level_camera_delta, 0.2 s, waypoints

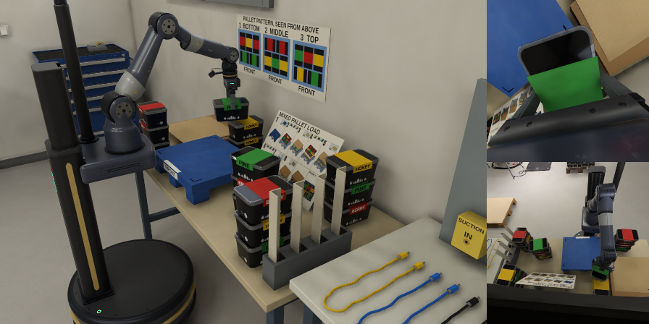R -68 567 1807, 1 100 0, -20 0 98, 109. Base. Camera 841, -1 44 90, 100 2 0

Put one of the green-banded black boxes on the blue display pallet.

R453504462500527501483 B500500500
